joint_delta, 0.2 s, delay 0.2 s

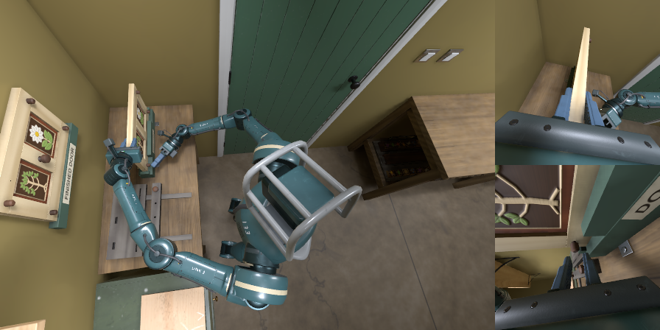R joints 42 47 -59 74 -32 39 -21, 572 -171 81, 45 86 -24, 11 -32 -94, 21. L joints 89 -5 -90 42 -57 38 -41, 634 -190 259, 28 -80 -52, -95 -33 0, 22. Torso joints 444. Base. Camera 200 132 1132, -6 -36 -93, -97 -19 13

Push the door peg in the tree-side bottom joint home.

R494506502510501496499479 L500499499499499499501488
